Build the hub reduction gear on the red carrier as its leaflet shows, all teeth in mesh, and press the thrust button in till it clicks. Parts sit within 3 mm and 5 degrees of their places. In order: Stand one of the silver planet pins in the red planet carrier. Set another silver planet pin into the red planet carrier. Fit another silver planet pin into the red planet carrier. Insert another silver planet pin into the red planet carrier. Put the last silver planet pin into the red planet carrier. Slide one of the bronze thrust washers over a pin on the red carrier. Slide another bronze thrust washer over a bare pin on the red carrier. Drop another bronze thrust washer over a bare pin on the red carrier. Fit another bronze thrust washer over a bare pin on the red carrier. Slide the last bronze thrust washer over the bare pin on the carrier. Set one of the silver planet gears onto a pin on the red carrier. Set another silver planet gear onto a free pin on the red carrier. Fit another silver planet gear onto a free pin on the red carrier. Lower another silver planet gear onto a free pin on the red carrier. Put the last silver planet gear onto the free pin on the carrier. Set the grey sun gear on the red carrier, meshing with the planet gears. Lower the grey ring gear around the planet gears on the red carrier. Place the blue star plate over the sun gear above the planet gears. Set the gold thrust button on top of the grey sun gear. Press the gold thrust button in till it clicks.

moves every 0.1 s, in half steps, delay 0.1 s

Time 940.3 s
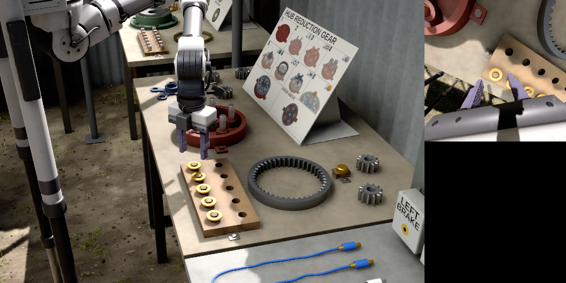C530 R485667525500600500584501446053e477581610

R500538500
R500532500
R500520500
R502510499
hold
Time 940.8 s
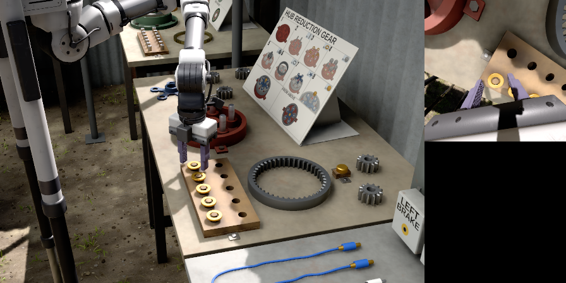C530 R485675524500600500584500446053e479585609

hold
R500500500500500500470
hold
hold
hold
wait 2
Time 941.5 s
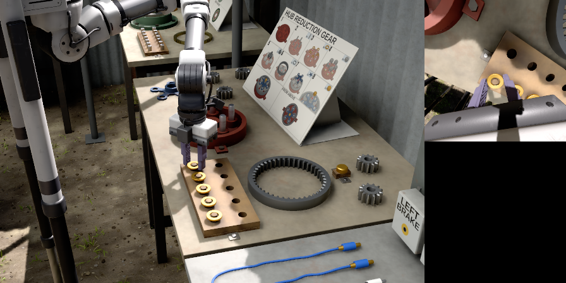C530 R485675524500600500584500446034e479585609

R500496500
R500480500
R499460503
R499432509
R499416524
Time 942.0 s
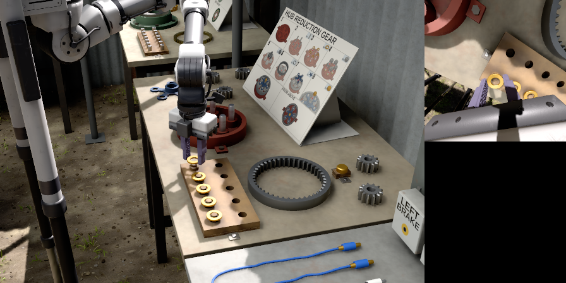C530 R485669525500600500584500446034e478583609

R500426556
R502452587e429506588
R502476609e416528602
R503492617e404522596
R502500620500500500500
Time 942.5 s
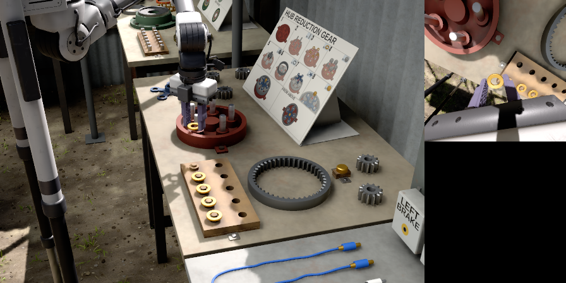C530 R485656544500600500584500446034e463579626

R502504615
R501508601
R501512584
R502516553
R500516528
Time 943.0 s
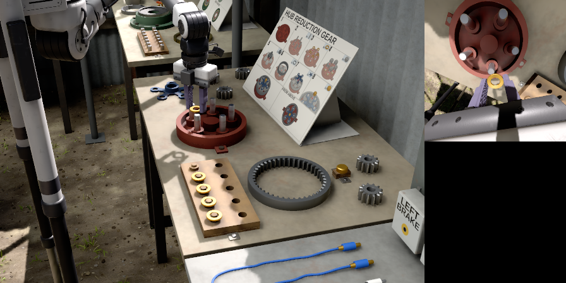C530 R485657569500600499584500446034e438582643

R502512510
hold
R500500500
hold
R500500500
R500512500
R500524500502500499500
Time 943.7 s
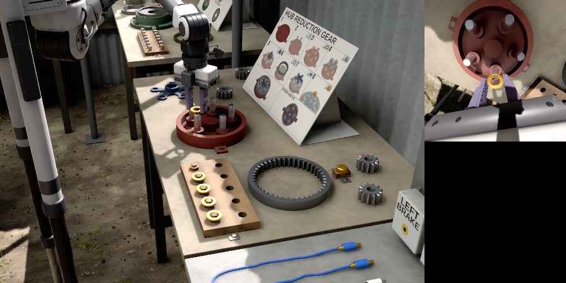C530 R485659571500600500584500446034e436583644

R500534500
R500540500
R500538500
R500536500
R500532500
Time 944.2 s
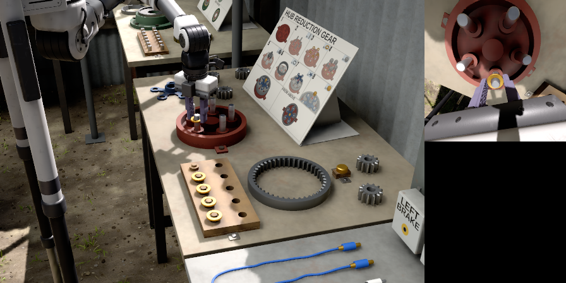C530 R485668571500600500584500446034e438588644

R500528500
R500520500
R500514500
hold
R500502500
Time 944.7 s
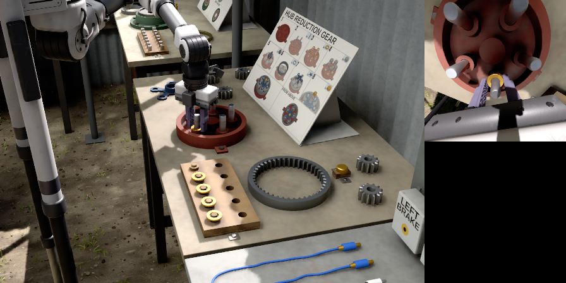C530 R485674571500600501584500446034e439590644

hold
hold
R500502500500500500510
R500502500500500500507
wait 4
R500488500
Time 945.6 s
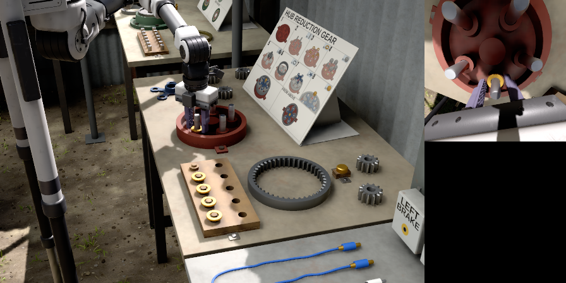C530 R485674571500600501584500446041e440591644

R500470500
R500452500
R500438500
R500438485500500500503
R501452459
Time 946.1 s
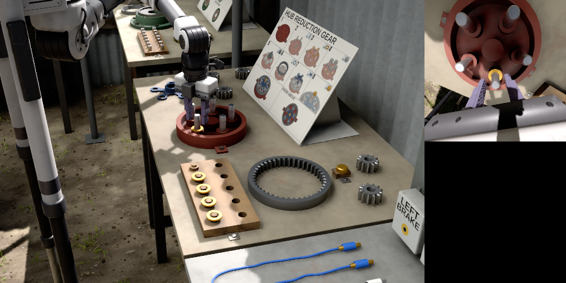C530 R485666571500600501584500446041e437586644

R503472426500500500505
R503486400
R506496384
R504500380498500501500
R504500380498500501505
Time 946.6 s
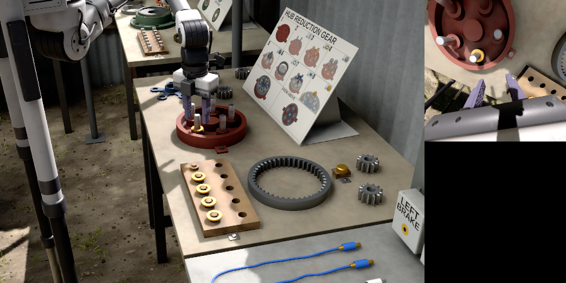C530 R486658552500600501584500446046e454581634

R505500382
R504502385
R503508389
R504518406497500499503
R503530430
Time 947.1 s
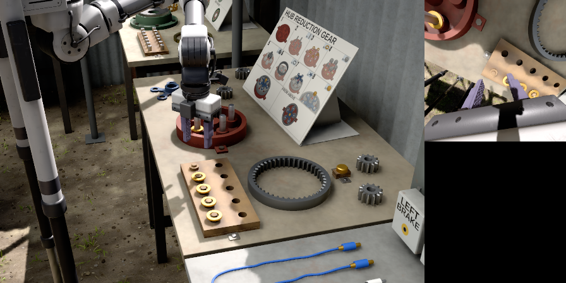C530 R488659522500600500584500446051e478582610

R501532459
R501528480
R502518493500500500500
hold
hold
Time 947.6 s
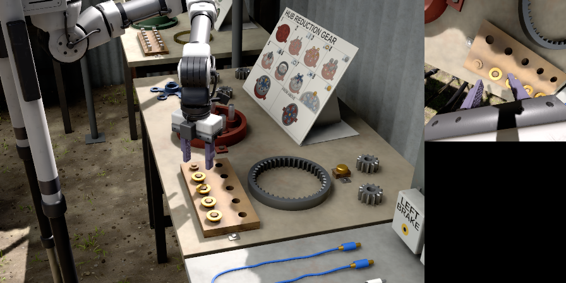C530 R488666512500600500584500446054e484586599

hold
R500510500
R500522500
R500534500
R501538502
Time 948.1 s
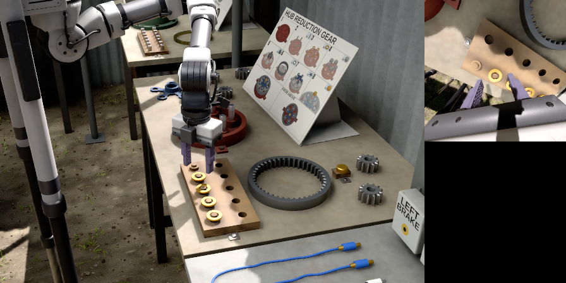C530 R488669512500600500584500446054e485587599

R501532502
R500520500
R500508500
hold
hold
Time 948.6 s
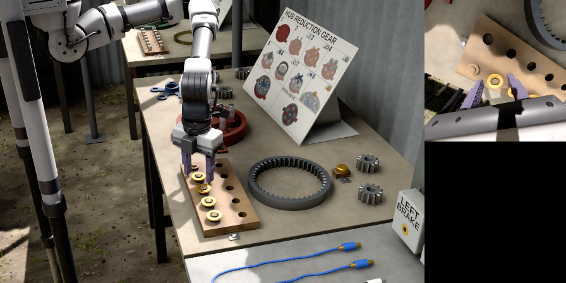C530 R488675512500600500584500446054e486590598

R500500500500500500469
hold
hold
hold
hold
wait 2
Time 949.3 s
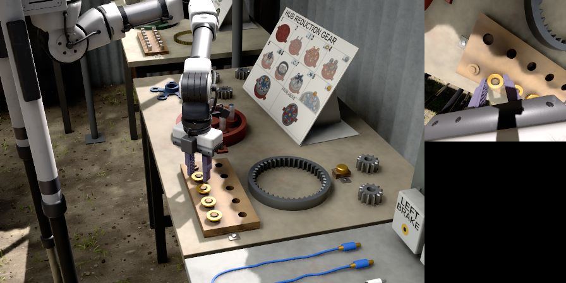C530 R488675512500600500584500446034e486590598

hold
R500498500
R500482500
R501460502
R500432511
R501416523
R504426554500498500500
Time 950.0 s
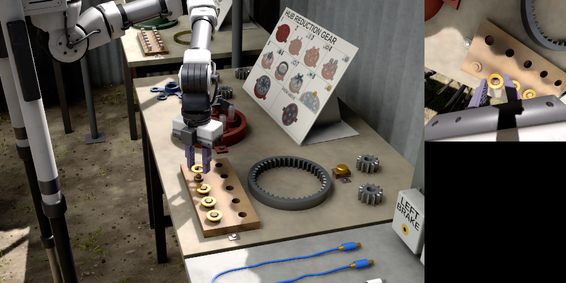C530 R488667513500600500584500446034e484586600

R508450585500496500500
R513476609500494500500
R512492618501494502500
R512500618501494502500
R512500618500494500500
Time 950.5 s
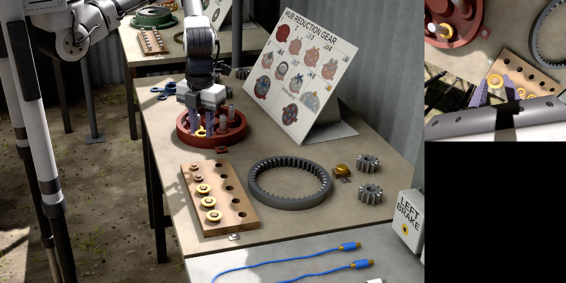C530 R490656534500600499586499449034e469580620

R512500618502494499500
R513500620502494499500
R513500620
R513500620500494500500
R512500618501494502500
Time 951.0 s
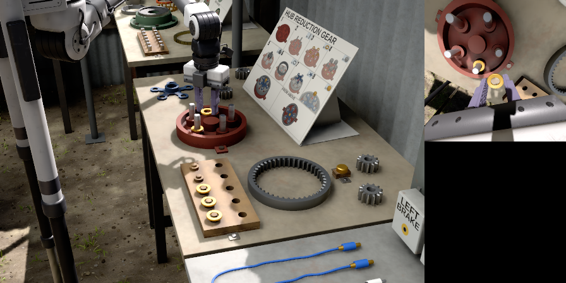C530 R493656564500600499588499453034e445582639

R511502614503494501500
R509504600502496499500
R509506582
R507508562500498500500
R505512545500496500500
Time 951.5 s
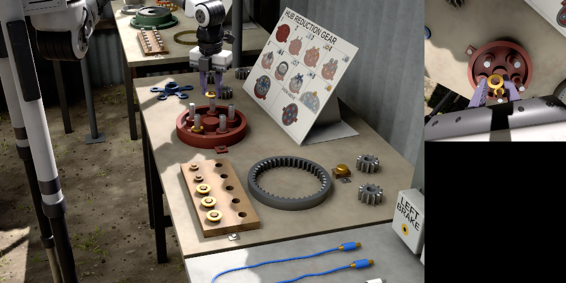C530 R495656591500600499590499456034e426584647

R502514527
R503512512
R501508504
hold
hold
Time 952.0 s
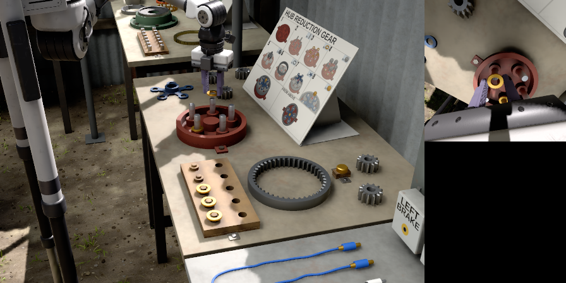C530 R496659598500600499591499458034e423586649

hold
R500512500503500501500
R499524503
R499536503
R500538500
R500538500
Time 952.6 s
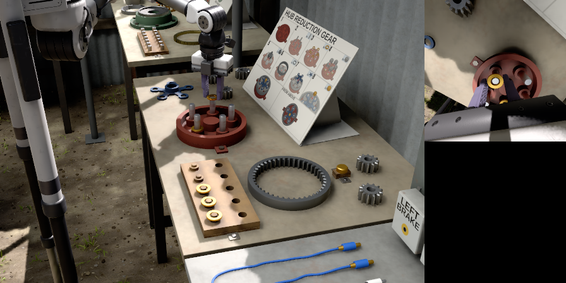C530 R496663598500600500591500458034e424587649

R502536499
R500534500
R500530500
R500522500
R500514500
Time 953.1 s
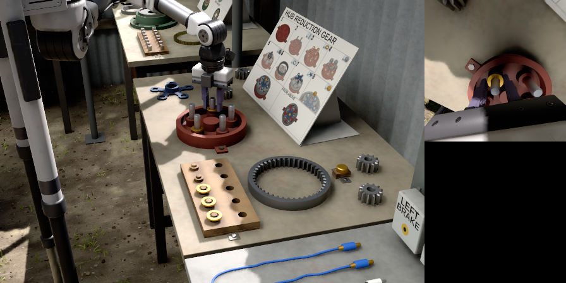C530 R496673598500600500591500458034e426592649

hold
hold
R500502500500500500510
R500502500500500500507
hold
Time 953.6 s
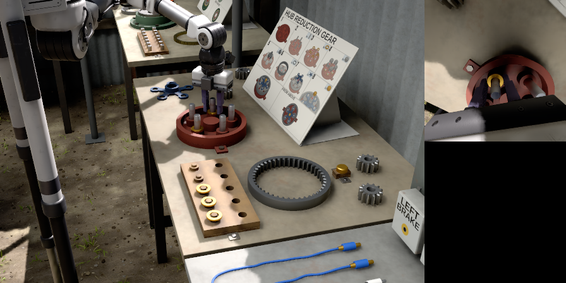C530 R496674598500600500591500458040e426593649

hold
R500496500e500504500
R498480501e497498499
R498462501
R500444500
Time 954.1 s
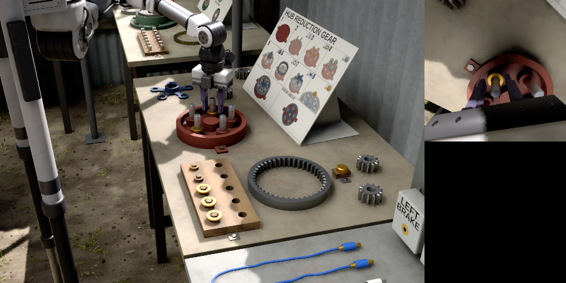C530 R496672598500600500591500458041e426593649

R500436496
R500444472
R497460443500500500503
R495478412
R493492391498500501505
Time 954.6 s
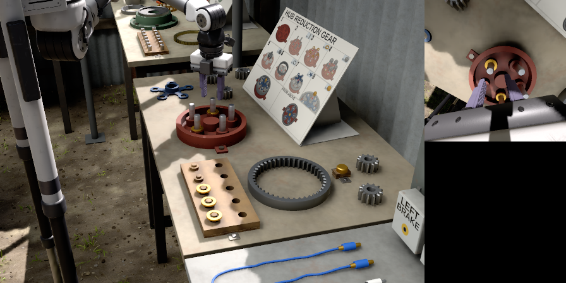C530 R496659590500600501591500458041e427586648

R493498380
R493500380
R493500380
R493500380500500500503
R493500380
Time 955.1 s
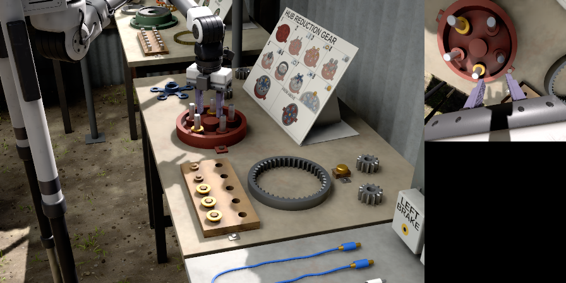C530 R494659560500600500591500458049e448584639

R492500383
R492500383
R494500382498500501503
R493500380
R493500380
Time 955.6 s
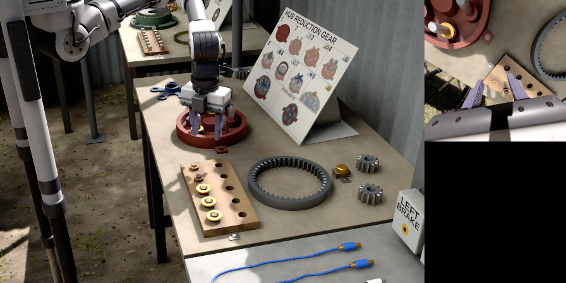C530 R493659530500600500591501458052e471583619

R492504383
R493508389
R495522405
R495532429497500499503
R497534460
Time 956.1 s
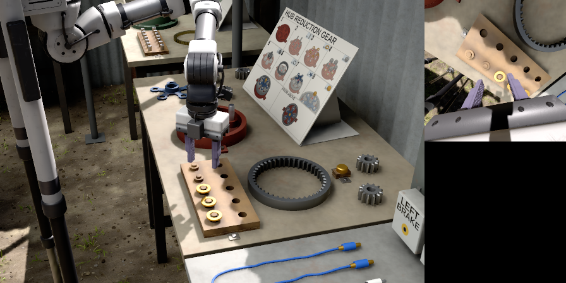C530 R491662503499600501591501458052e487585593

R500526485
R501516497500500500500
hold
hold
hold
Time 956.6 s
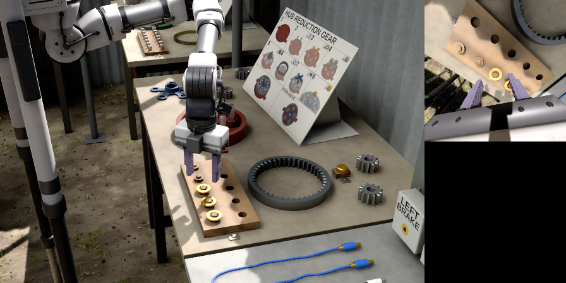C530 R491666499500600500591500458055e489588587

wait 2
R500510500
R500522500
R502534499
R502538499
R500530500
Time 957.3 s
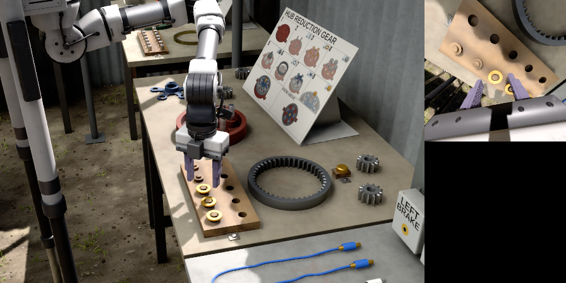C530 R491671499500600500591500458055e490590587

R500520500501500497500
R500508500
hold
hold
R500500500500500500468
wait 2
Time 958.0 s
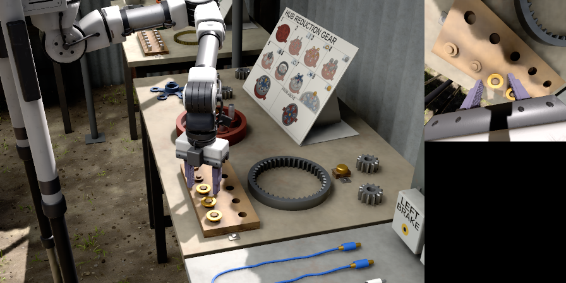C530 R491675499501600500591500458055e490592586

hold
hold
hold
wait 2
R500490500
R500472500
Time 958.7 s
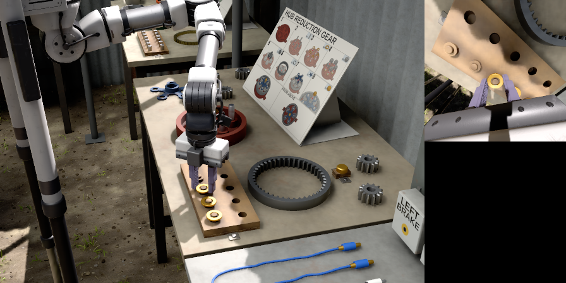C530 R491675499501600500591500458032e490592586

R500446506
R503420514
R508418538500506500500
R515436570501514502500
R521464597501520502500
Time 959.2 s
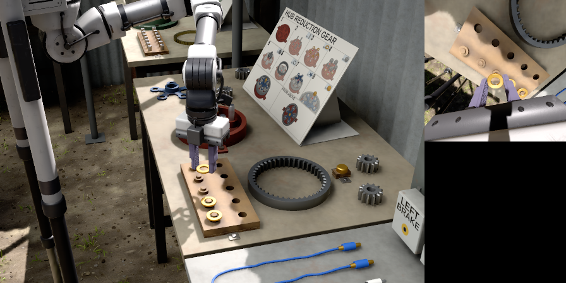C530 R492660502501600500590499457032e487584591

R525486613500522500500
R525498617500522500500
R525500617500522500500
R525500617503520501500
R525502617503520501500
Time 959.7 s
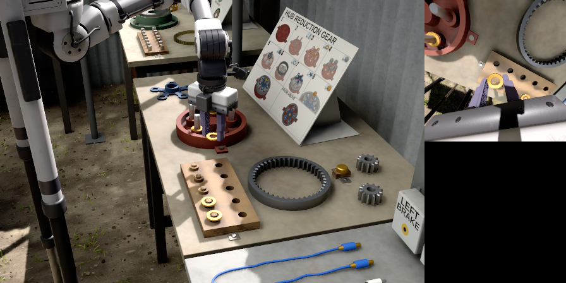C530 R498656530500600499581499441032e473583616

R527500616502522499500
R527500616500522500500
R527500616500522500500
R524500615502522499500
R524500609502520499500
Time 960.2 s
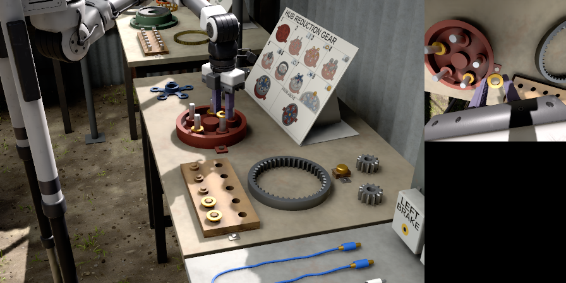C530 R505656563500600499567499425032e451586637

R522502599502516499500
R520508583500512500500
R515512565500512500500
R509514544502510499500
R504514522502506499500
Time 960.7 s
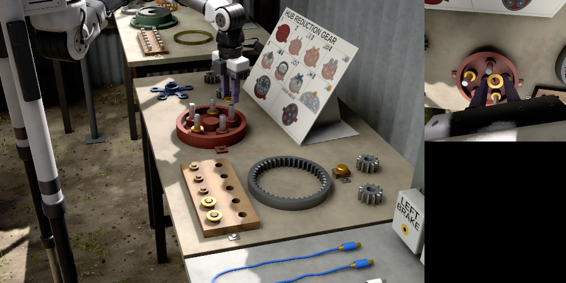C530 R509657583500600499557499418032e442589643

R502510510
hold
R500502500
hold
hold
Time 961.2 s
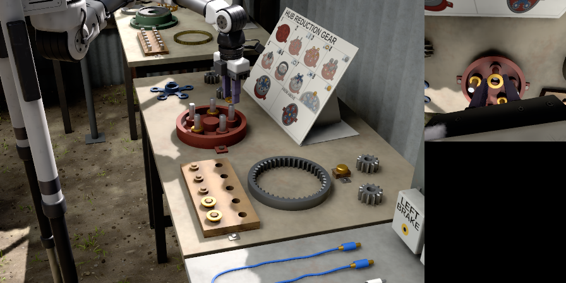C530 R509659586501600500555500416032e441590644

hold
R503510501
R503522501501500502500
R503536501
R500540500
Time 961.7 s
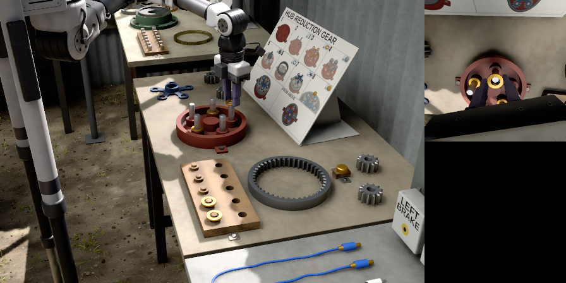C530 R510663586500600500555500416032e442592643

R500540500
R500536500
R500532500
R500530500
R500522500
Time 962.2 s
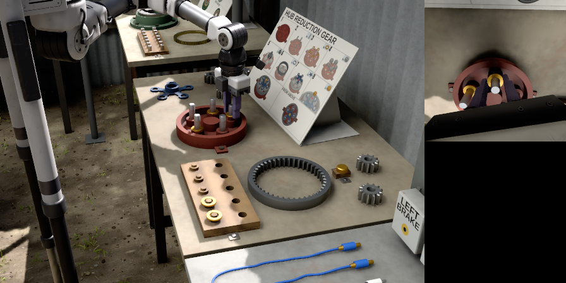C530 R510672586500600500555500417032e443595644

R500514500
R500506500
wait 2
R500502500500500500510
R500502500500500500509
hold
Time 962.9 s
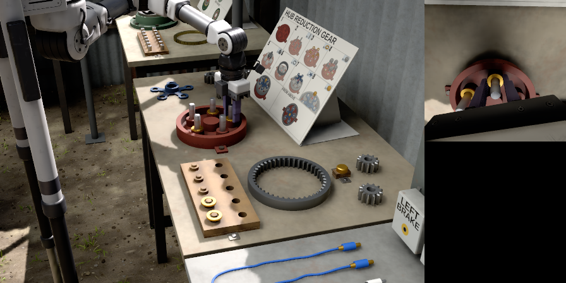C530 R510674586500600500555500416032e443597644

hold
hold
hold
R500488500
R500470500
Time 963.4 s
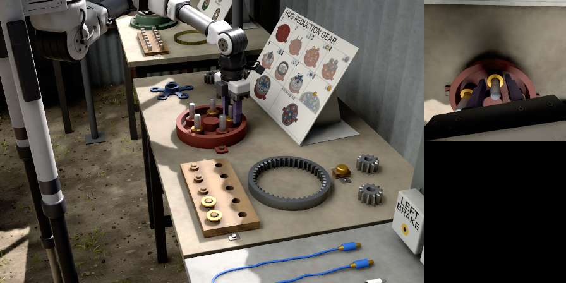C530 R510674586500600500555500416041e443597644

R500452500
R500438500e492476501
R499438486
R493452460500494500500
R488470427498490501503
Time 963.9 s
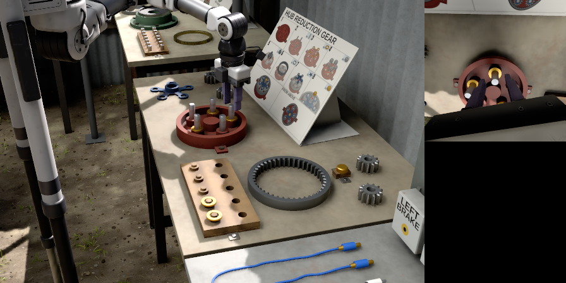C530 R510663586500600500555500417041e442592643

R484486401498488501500
R481494387500488500500
R480498383500486500500
R482500383500486500500
R482502383498486501500
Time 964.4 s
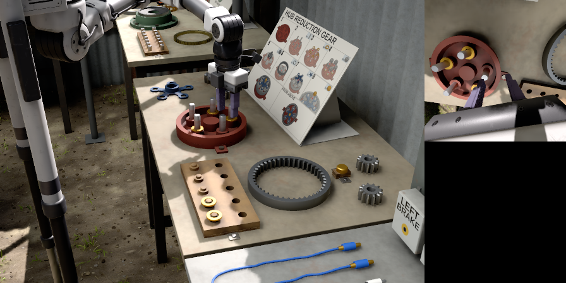C530 R506658561500600500563500423044e455588635

R481502381498486501504
R481500381498486501500
R481498381500486500500
R480498383500486500500
R480500383499486498503
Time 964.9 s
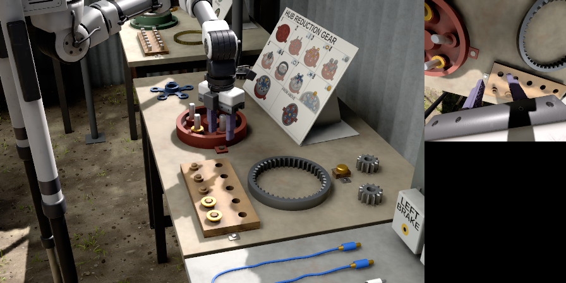C530 R501658531500600500572500431048e474587616

R482500383497486499500
R482500383498486501500
R482502383498486501500
R483512391500488500500
R485526407499488498500
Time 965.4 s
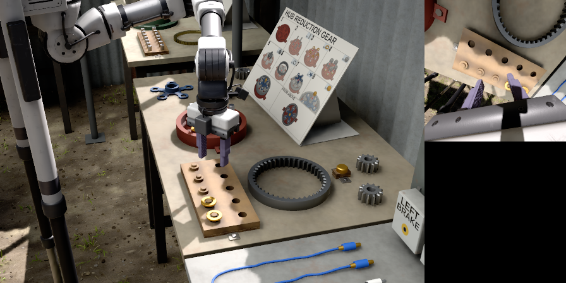C530 R497658501500600500581500441051e488587590

R490534435499492498503
R495534465
R499524487
R499512498498500501500
hold
